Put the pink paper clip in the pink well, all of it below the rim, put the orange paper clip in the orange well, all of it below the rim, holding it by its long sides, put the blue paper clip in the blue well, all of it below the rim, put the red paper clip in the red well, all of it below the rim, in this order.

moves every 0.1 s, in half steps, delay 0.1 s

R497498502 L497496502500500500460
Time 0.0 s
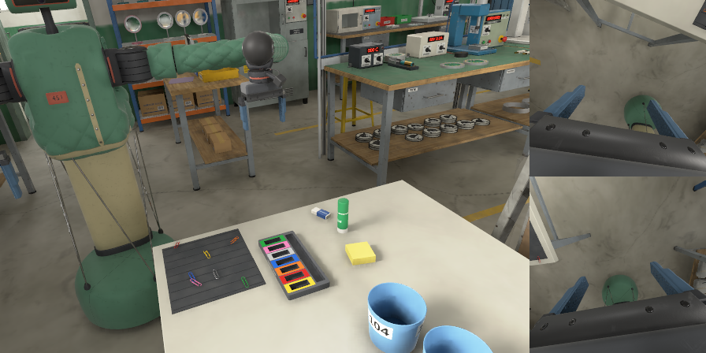C528 R356581396500600500409500457110e233542423 L493588504500600500410500457110e501551629

L495498491500500500460
L488500477500500500460
L481504458500502500460
L475506440500502500460
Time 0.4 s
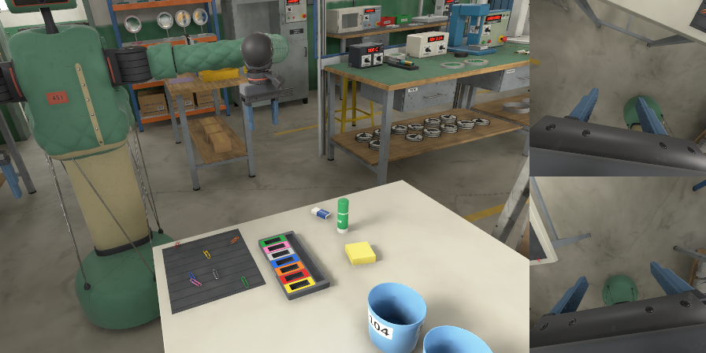C528 R356581397500600500409500457110e233542423 L491589499500600500409500458045e501551624

L470508424499502498474
L465510411
L460510405500502500500
L459512399e497504380
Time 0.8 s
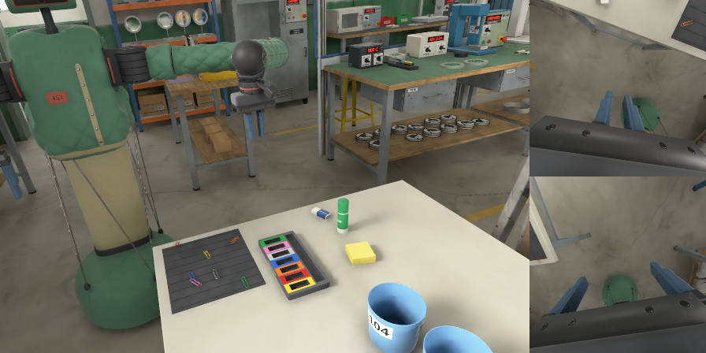C528 R356581396500600500410500457110e233542423 L485592481500600500409500459019e502552606

L459512399e491502381
L459510399499502498500
L460510400
R498496501 L461512402
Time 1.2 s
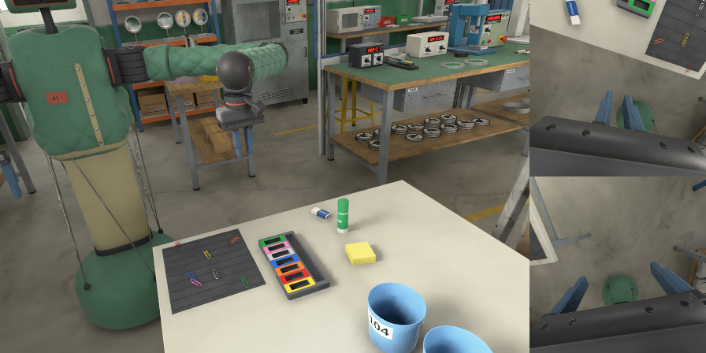C528 R356581396500600500409500457110e233542423 L478595462500600501408500460019e501552589

L460512400498502501500
L460512400e467508384
L462512399499502498500e461502383
L460510400
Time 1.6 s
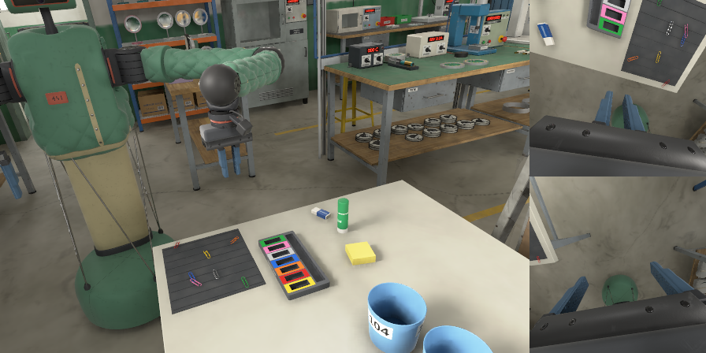C528 R356581396500600500409500457110e233542423 L470599438499600501408500461019e495553562

L460510400499502498500
L461512402
L460512400497502499500
L459512399497502499500
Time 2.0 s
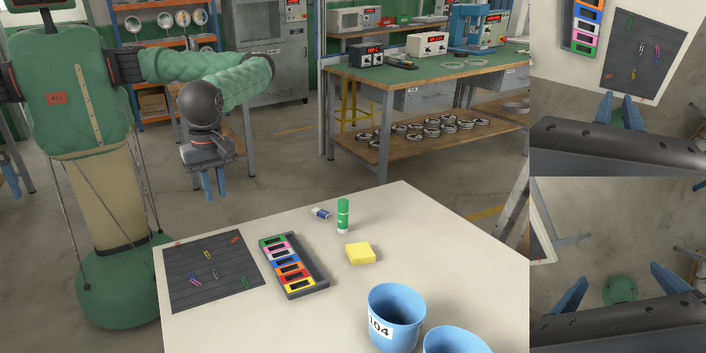C528 R356581396500600500409500457110e233542423 L462602417500600501407500462019e485555542

Re511508498 L463512401e429506391
L463514401499502498500e423502393
L466526410499504498500
L470548424
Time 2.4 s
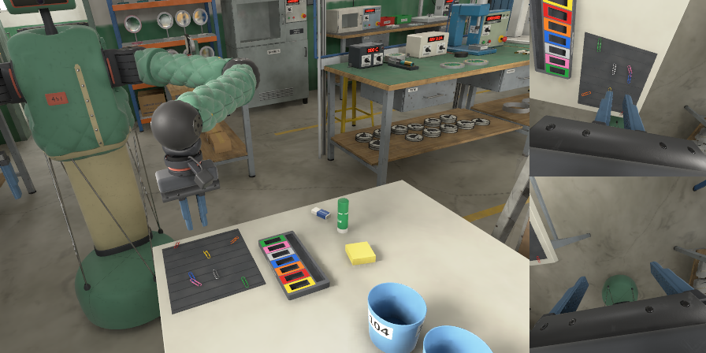C528 R356581396500600500410500457110e233542423 L455606396500600501407500464019e473555523

L479566450
L490568476497502499500
L500558496
L502544503
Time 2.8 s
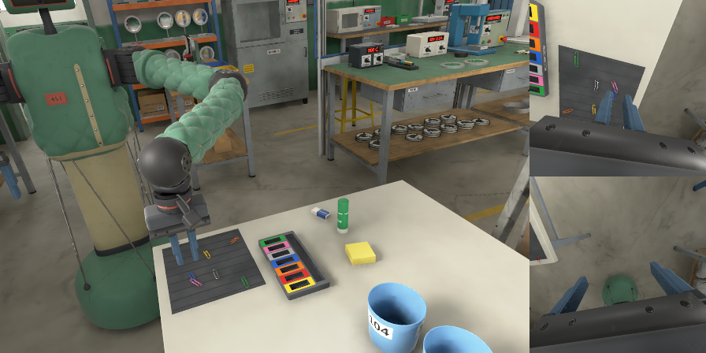C528 R356581396500600500409500457110e233542423 L452620389500600500406500465019e467562516

L502524503
hold
R499498503 L501498502
hold
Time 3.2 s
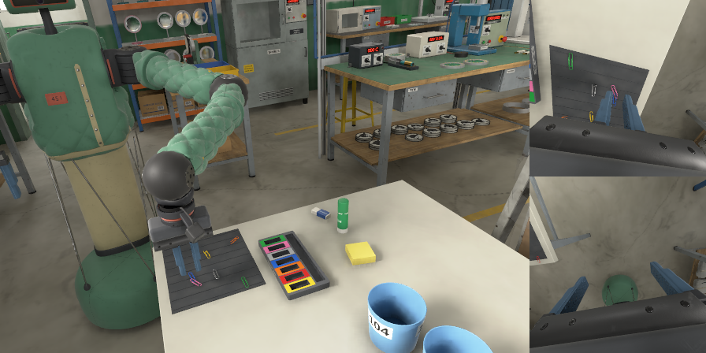C528 R356581396500600500409500457110e233542423 L452623389500600500406500465019e466564516

L499496503
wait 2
L500494504
L499492506
Le484500482
L499496503
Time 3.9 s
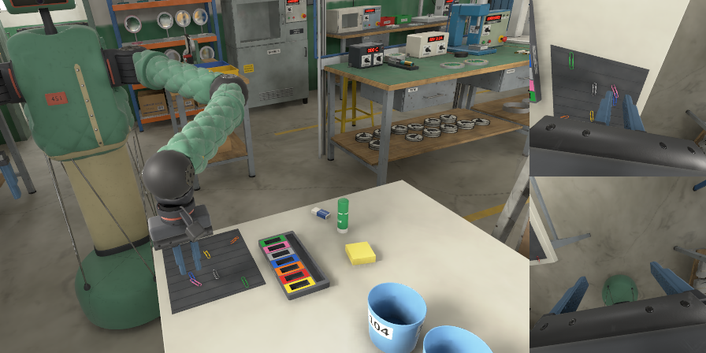C528 R356581396500600500410500457110e233542423 L452623389500600500406500465019e467564517

hold
hold
L502506503
L506518501501502502500
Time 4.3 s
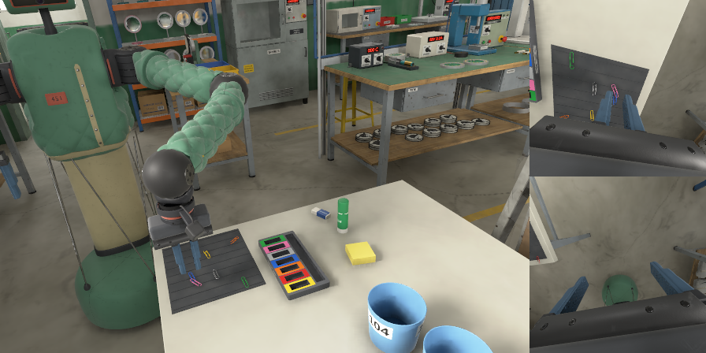C528 R356581396500600500409500457110e233542423 L452623389500600500406500465019e467563516

L511530498
L511536495
L510534496
L506528499
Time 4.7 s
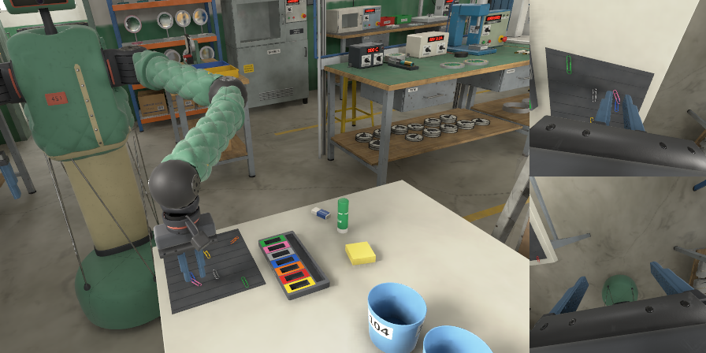C528 R356581396500600500409500457110e233542423 L454630388499600500406500466019e465567515

L504516502
hold
hold
hold
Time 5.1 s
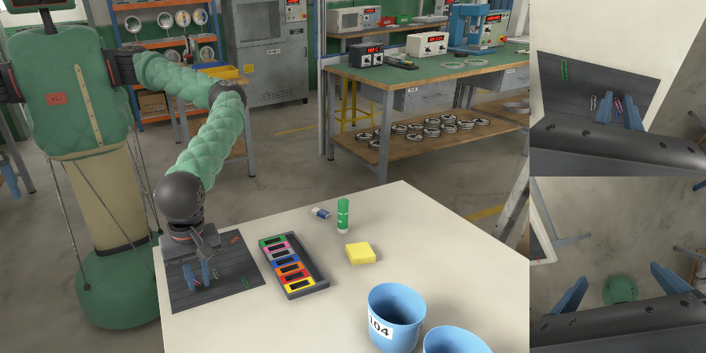C528 R356581396500600500410500457110e233542423 L455633388500600500406500466019e465568515

hold
hold
L500496500
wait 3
L499498503
L499500503
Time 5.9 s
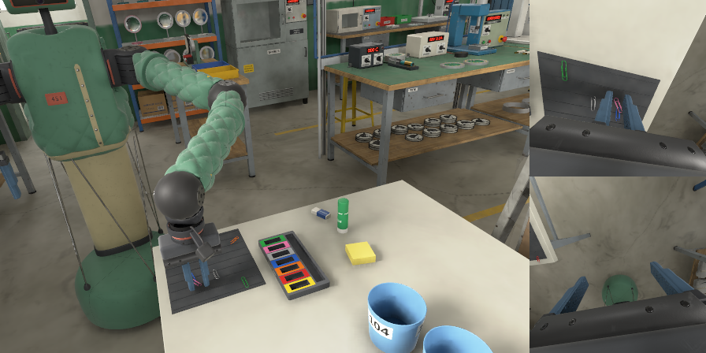C528 R356581396500600500410500457110e233542423 L455633388500600500406500466019e465568515

L498504504
L499506503499500498500
L499508503
L499508503
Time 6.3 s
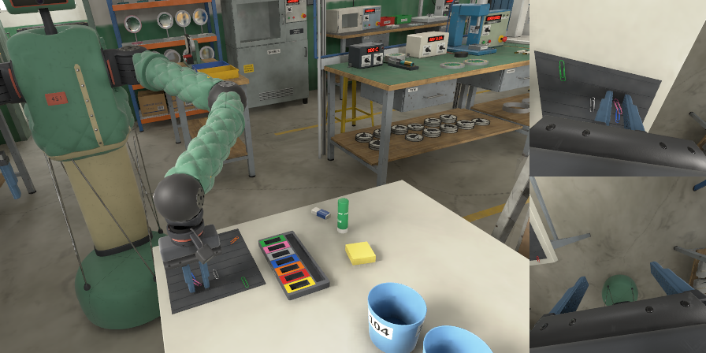C528 R356581396500600500410500457110e233542423 L455635388500600500406500466019e465569515

hold
L499496503
hold
hold
hold
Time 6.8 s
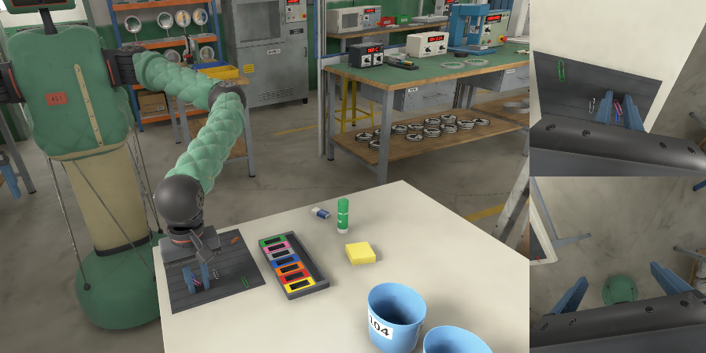C528 R356581396500600500410500457110e233542423 L455635388500600500406500466019e465569515

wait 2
L497496502
L493498500
L490498499
L490496499
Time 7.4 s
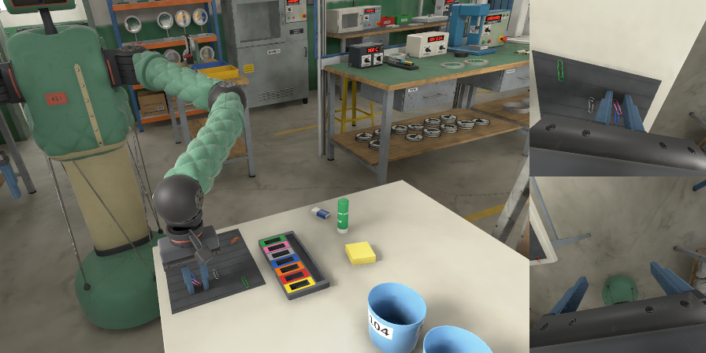C528 R356581396500600500409500457110e233542423 L454635388500600500406500466019e464569515

L490496499
L493496500
L496498500
hold
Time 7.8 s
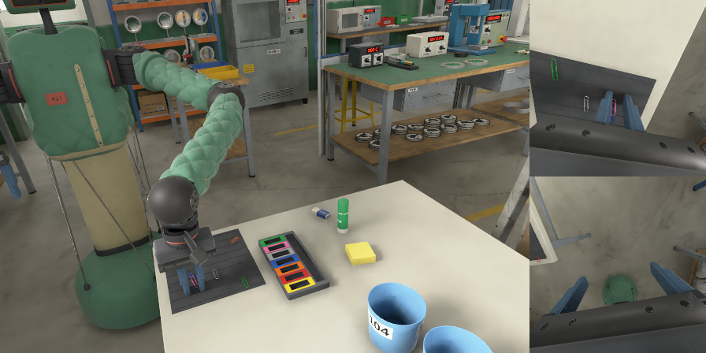C528 R356581396500600500410500457110e233542423 L453635387500600500406500466019e464569514

L499496503
hold
L500496504498500501497
L503496505498500501496
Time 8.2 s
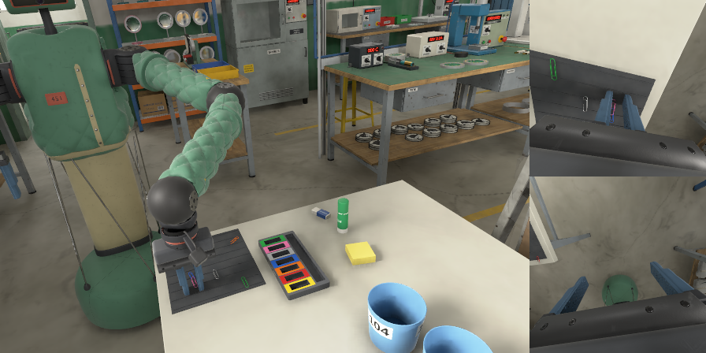C528 R356581396500600500410500457110e233542423 L452635387500600500406500466019e464569514

L507498507
L506498506500500500497
hold
hold
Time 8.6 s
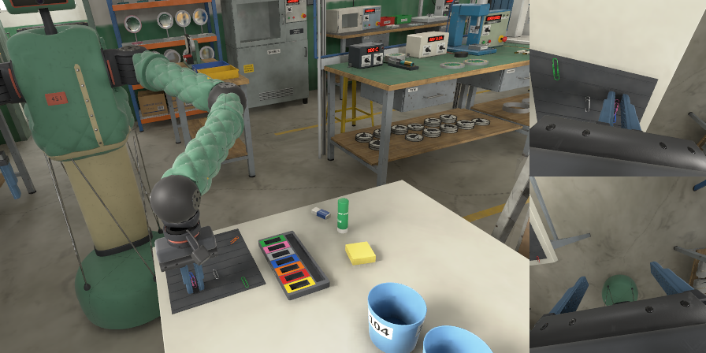C528 R356581396500600500409500457110e233542423 L453635388500600499406500466012e465570515

L499496503500500500497
hold
L498496501500500500497
hold
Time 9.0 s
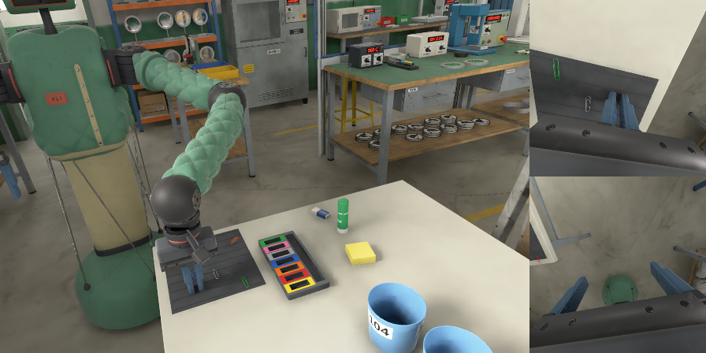C528 R356581396500600500410500457110e233542423 L453635388500600500406500466001e465570515

L499496503500500500507
hold
hold
hold
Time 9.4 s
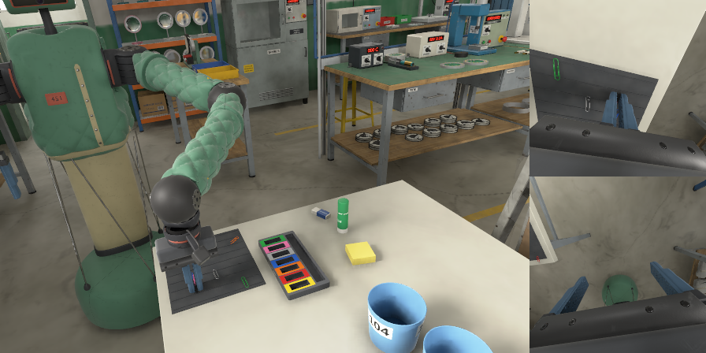C528 R356581396500600500410500457110e233542423 L453635388500600500406500466006e465570515

hold
hold
L499498503500500500509
hold
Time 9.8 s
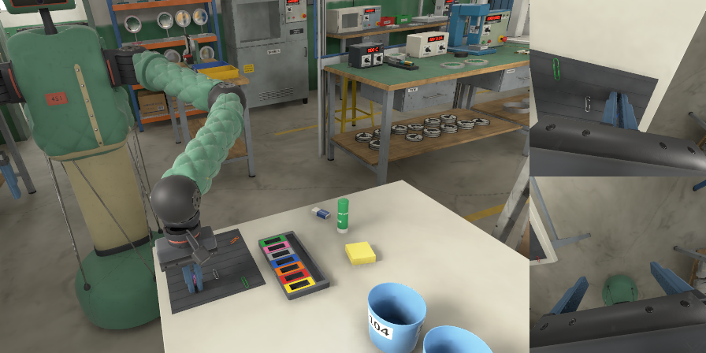C528 R356581396500600500410500457110e233542423 L453635388500600500406500466006e465570515

hold
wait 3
L499490503
L499482503
L496476512
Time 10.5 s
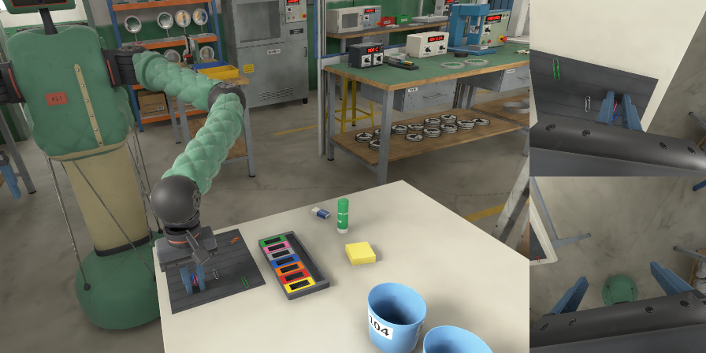C528 R356581396500600500409500457110e233542423 L453635388500600500406500466015e465569515

L491478524500500500508
L486486542
L483492553e521506527
L485504549e516508518
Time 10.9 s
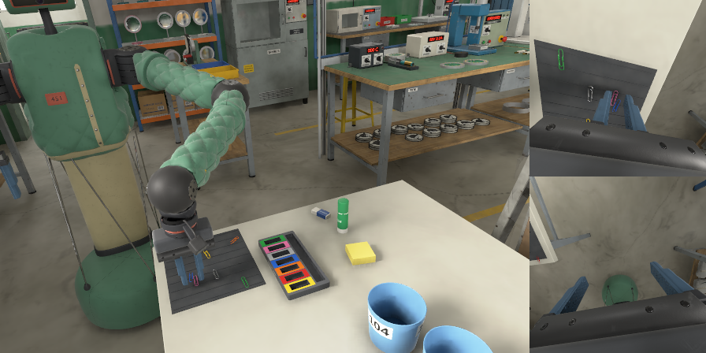C528 R356581396500600500410500457110e233542423 L451631394500600500406500466023e470568521

L489508535
L493508519
hold
hold
